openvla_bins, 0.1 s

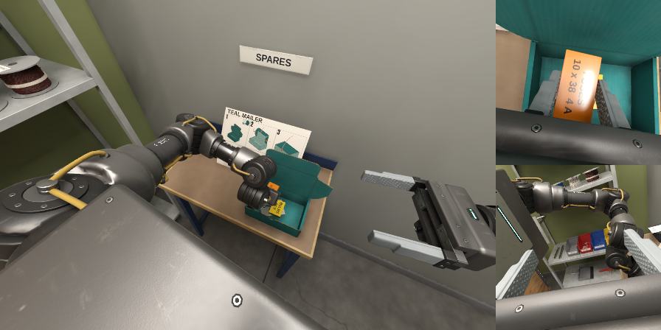R 199 61 287, -94 -21 27, 34 -65 68, 110. L 88 106 730, 35 10 93, 84 40 -36, 44. Base. Camera 771, 0 -64 -77

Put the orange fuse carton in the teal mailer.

128 128 128 128 128 128 255 136 132 127 127 124 125 97 128 128 128
